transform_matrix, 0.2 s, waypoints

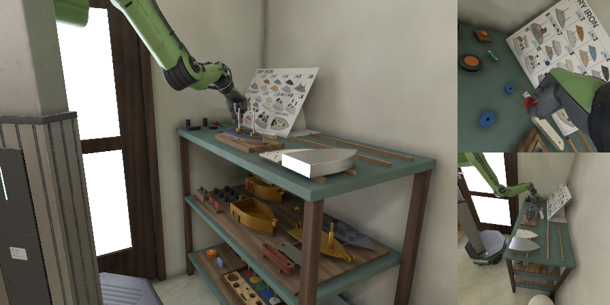R 540 -422 859, -7 -21 -98, 91 -42 2, 7, tips 15 31 125, 16 62 126, 7 44 63, -10 43 56. Base. Camera -694 -645 1050, 94 20 -26, 21 -98 -1
matrix: 0.415 0.907 -0.073 0.540 0.884 -0.421 -0.205 -0.422 -0.217 0.020 -0.976 0.859; gripper: 0.007; thumb: 0.015 0.031 0.125; index: 0.016 0.062 0.126; middle: 0.007 0.044 0.063; ring: -0.010 0.043 0.056
base: 0.000 0.000 0.000

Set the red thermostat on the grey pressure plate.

matrix: 0.427 0.901 -0.076 0.540 0.879 -0.434 -0.199 -0.422 -0.213 0.018 -0.977 0.870; gripper: 0.000; thumb: 0.016 0.043 0.122; index: 0.018 0.051 0.123; ring: -0.010 0.042 0.057
base: 0.000 0.000 -0.001
